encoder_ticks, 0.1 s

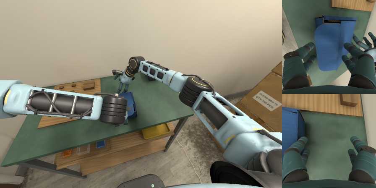R joints 76 15 -75 53 91 -60 29, 654 -9 62, 25 53 -81, 96 -5 26, 103, tips 19 -60 132, 19 59 131, -19 60 131, -19 -60 131. L joints 106 19 -106 124 63 -81 -73, 426 3 104, 55 -2 -83, 83 -3 55, 69, tips 19 43 131, 19 -43 131, -19 -43 131, -19 43 131. Torso joints 671. Base. Head -15 47. Camera 132 -21 521, 66 -18 -73, -26 -97 0
2907,2220,1200,2651,3082,1366,2378,103,19,-60,132,19,59,131,-19,60,131,-19,-60,131,3254,2265,840,3453,2768,1131,1220,69,19,43,131,19,-43,131,-19,-43,131,-19,43,131,671,0,0,2048,1879,2579

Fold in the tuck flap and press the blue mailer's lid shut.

2907,2220,1200,2651,3082,1366,2378,103,19,-60,131,19,60,131,-19,60,131,-19,-60,131,3263,2280,882,3399,2873,1136,1127,70,19,43,131,19,-43,131,-19,-43,131,-19,43,131,671,0,0,2048,1880,2579
